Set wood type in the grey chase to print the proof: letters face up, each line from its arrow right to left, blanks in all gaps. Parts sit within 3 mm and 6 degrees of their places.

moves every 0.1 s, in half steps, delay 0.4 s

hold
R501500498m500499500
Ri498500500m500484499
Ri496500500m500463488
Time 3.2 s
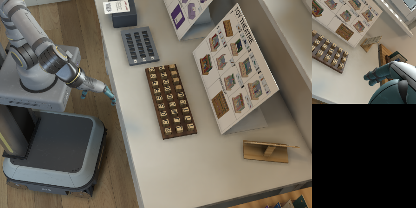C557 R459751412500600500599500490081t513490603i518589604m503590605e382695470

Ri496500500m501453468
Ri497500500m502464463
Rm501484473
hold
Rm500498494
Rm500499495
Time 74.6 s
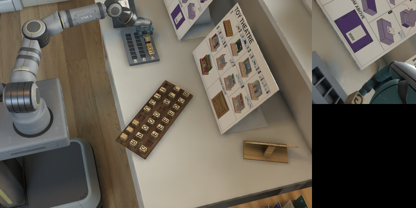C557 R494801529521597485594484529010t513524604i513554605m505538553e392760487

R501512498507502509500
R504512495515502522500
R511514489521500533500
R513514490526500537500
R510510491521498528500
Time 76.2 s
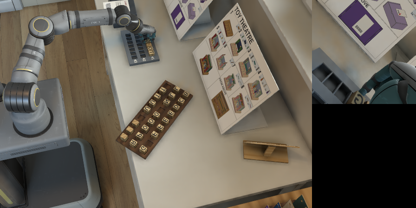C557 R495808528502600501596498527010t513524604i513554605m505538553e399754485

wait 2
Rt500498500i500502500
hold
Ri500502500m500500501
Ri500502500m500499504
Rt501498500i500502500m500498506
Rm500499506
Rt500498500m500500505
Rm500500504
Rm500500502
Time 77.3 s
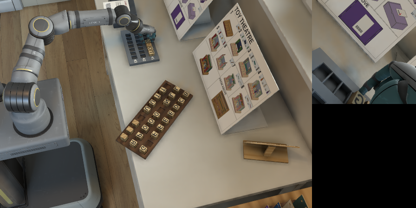C557 R495808528502600501596498527015t512520604i513558605m505538554e399754485

Rm500500502
Rm500500501
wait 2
R501490498
R501478498
R502464496e498494499
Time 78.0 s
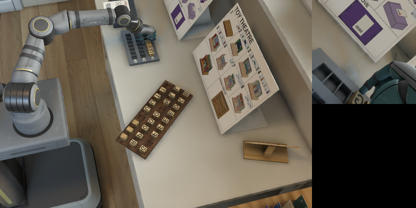C557 R495808528502600501596498527017t513518604i513560605m505536562e399754485

R504458491500502500500e499490497
R514462471500510500500e501494498
R526470448500520500500
R537482422500530500500
R545490404499538502500
R551496391499540502500
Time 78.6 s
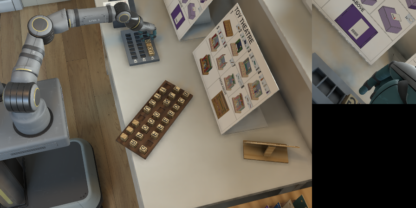C557 R495803528502600501596498526017t513518604i513560605m505536562e399753485

R555498386499542502500
R556500385500542500500e536508496
R555500386500542500500e539514495
R555500386500542500500e540516493
R555498386500542500500e548514490
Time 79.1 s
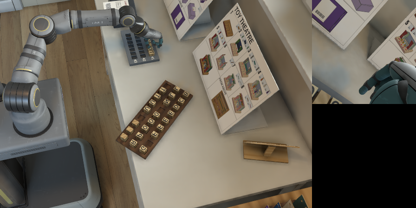C557 R503800512501600501600499505017t513518604i513560605m505536562e401752484

R554498384499542502500e554514486
R554500384499542502500e557516483
R556504385499542502500
R553510390500540500500
R543516410500534500500
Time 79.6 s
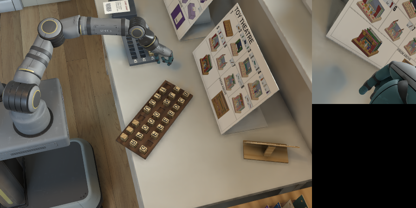C557 R514800490501600501597499477017t513518604i513560605m505536562e409754483

R531518433500528500500
R517514460500518500500
hold
hold
hold
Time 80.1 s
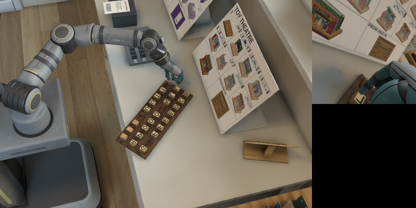C557 R524802470500600500588500452017t513518604i513560605m505536562e420757479

hold
R509508495500502500500
R514514493t500501501
R514520493
R509518495
R503516497
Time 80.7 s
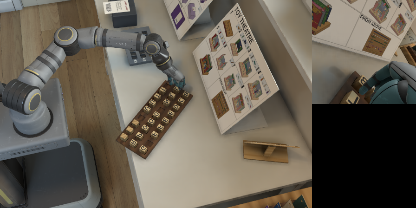C557 R525803466500600500585500447017t513518604i513560605m505536562e423758478

R501512498
R501508498
hold
hold
hold
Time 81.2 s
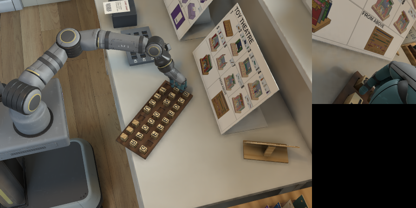C557 R527806465500600500584500446016t513519605i513560605m505536562e425760477

Rt500504500i500497500
Rt500507500i500495500
hold
Rt500506500i500495500
Rt500503499i500498499
Rt500507497i500494498m500500499
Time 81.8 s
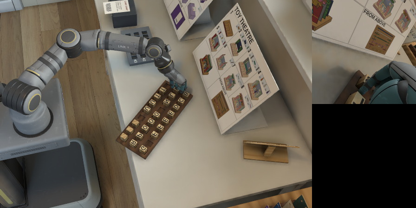C557 R527808465500600500584500446015t513520605i513559605m505536562e425760477

Rt501511496i501490497m500500497
Rt501512496i501489497
R501498498m500500497
R501488498t501511497m500500497
R501478498
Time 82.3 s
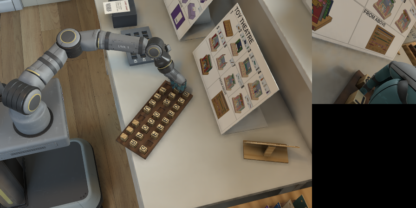C557 R527808465500600500584500446009t513524605i513556605m505536562e425760477

R500462500m500500497e501490498
R495450507e496486500
R486452529498490499500e479486508
R472464555494480498500m500500498
R458480584492468494500
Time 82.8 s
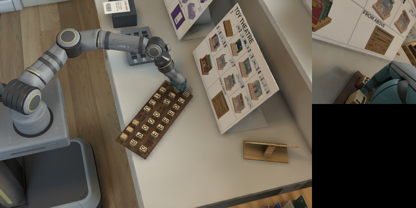C557 R527806465500600500584500446008t513525604i513555605m506536558e425760477

R446490605490462493500
R441496618490460493500m500501498
R439498624490458493500e425506529
R438498626490458493500e429510524
R438498626488458493500e435512520
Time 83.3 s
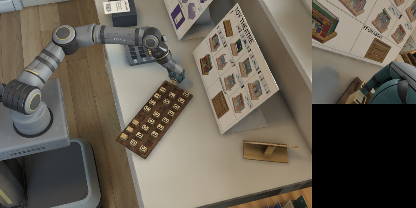C557 R524799472501600498589498454008t513525604i513555605m506536555e420757479

R436498625488458493500e441508516
R436498625490456493500e447506512
R436500625490456493500e450508509
R436500625490456493500e457512508
R438502626490458493500
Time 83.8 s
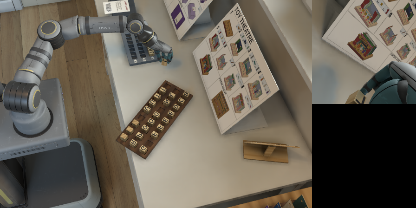C557 R512798496508599492598491480009t513525604i513555605m506537553e406758485

R439506622490458493500
R449512600492464494500
R463514571493470497500
R478512541
R490506518498490499500
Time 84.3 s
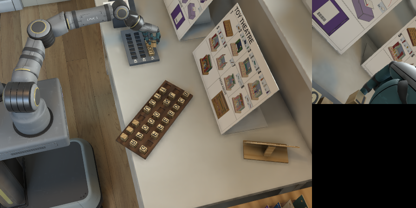C557 R501798518515598488599486507009t513525604i513555605m506537553e396760487

hold
hold
hold
R498512499502498490500
R496524498503496482500
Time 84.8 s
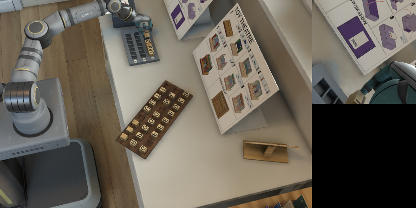C557 R493800534521597486595484528009t513525604i513555605m506537553e394761487

R495530496t500511497i502489497
R498524495500498489500
R497518497
R496514500501500498500
R498512499507500509500
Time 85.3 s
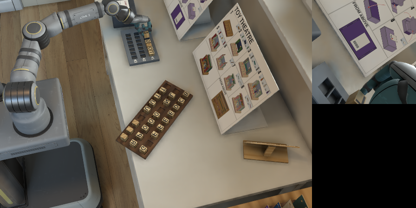C557 R492803535526596487593479530009t513525604i513555605m506537553e391763487

R504512495515500522500
R510514491523500532500
R513514490526500537500e543452492
R513510490521500528500e535466493
hold
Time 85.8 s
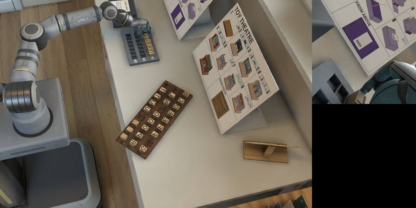C557 R492806535527596489592477530008t511526604i513555605m506537553e389765487

hold
hold
hold
hold
R500496500t503510497
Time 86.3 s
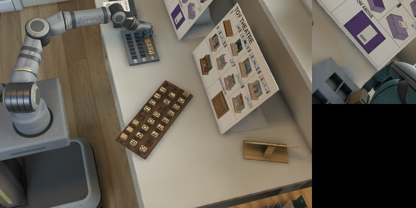C557 R493808534510600501595490528008t511526604i513555605m506537553e395758486

R500488500
R500472500
R501458498
R501464498
hold
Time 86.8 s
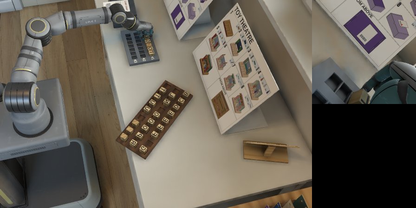C557 R493808534509600502596491528008t512526604i513555605m506537553e395757486

hold
hold
hold
R501498498
R501496498
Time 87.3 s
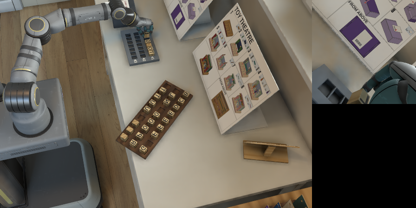C557 R493803534509600502595491528008t513525604i513555605m506537553e395755486

R501488498
R501478498
R501468498
R503464497
R516468483
R531478468498500499500
R551488448e530492495
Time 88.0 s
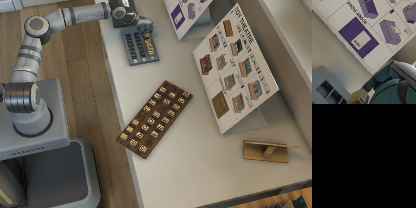C557 R493801534509600502595491528008t513525604i513555605m506537553e395754485

R565494434496500498500
R574500427496500498500
R578506424494500498500
R579514423494500498500
R576520424494500498500
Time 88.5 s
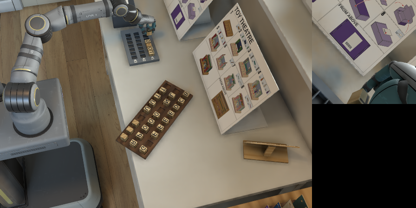C557 R497796530509600501595491528008t513525604i513555605m506537553e398751484

R575528426494500498500
R572532428494500498500e555514484
R561532439
R547526451496500498500
R529516469
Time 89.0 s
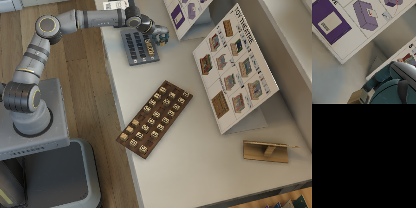C557 R511798516510599498595491529008t513525604i513555605m506537553e408750482

hold
R506502492
hold
hold
hold
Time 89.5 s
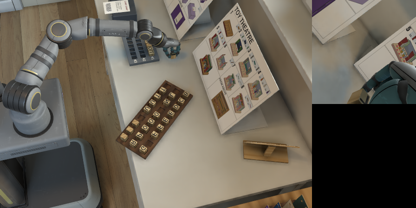C557 R522803505511599495595491529008t513525604i513555605m506537553e417752480

R501510498
R500522500498500499500
R500530500
R500532500
R500528500
